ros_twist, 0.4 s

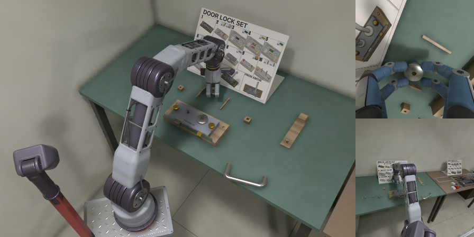R 738 -418 30, 0 0 -100, -96 29 0, 23, tips 19 -21 129, 18 19 130, -18 19 130, -18 -21 131. Base. Camera -295 -185 1143, 64 -3 -77, -17 -98 -10

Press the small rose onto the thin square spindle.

twist: {linear: {x: -0.059, y: 0.071, z: 0.185}, angular: {x: 0.00, y: 0.00, z: 0.00}}
gripper: {position: 0.008}
thumb: {thumb_x: 0.000, thumb_y: 0.000, thumb_z: 0.000}
index: {index_x: 0.000, index_y: 0.001, index_z: -0.002}
middle: {middle_x: 0.000, middle_y: 0.000, middle_z: 0.000}
ring: {ring_x: 0.000, ring_y: 0.003, ring_z: -0.001}
cmd_vel: {linear: {x: 0.000, y: 0.000}, angular: {z: 0.000}}
